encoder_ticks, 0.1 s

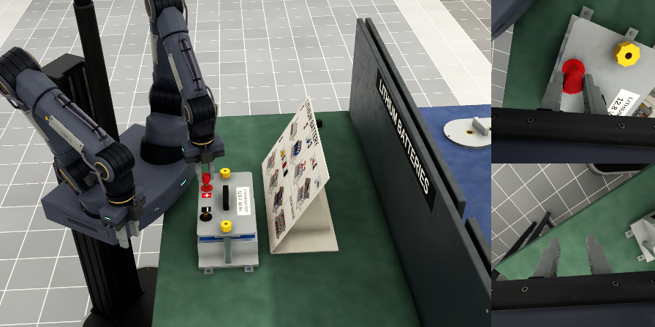R joints 23 -6 7 118 -21 64 -10, 304 -341 1095, 0 0 -100, -4 100 0, 33. L joints -71 30 -35 121 1 47 -6, 294 16 1027, -1 0 -100, 69 72 0, 24. Torso joints 583. Base. Camera 1061 -1100 2071, -40 70 -60, 88 47 -3
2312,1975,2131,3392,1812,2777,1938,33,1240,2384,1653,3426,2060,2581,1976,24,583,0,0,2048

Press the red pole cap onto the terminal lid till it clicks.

2312,1975,2131,3392,1812,2777,1938,33,1247,2392,1656,3431,2062,2569,1971,0,583,0,0,2048
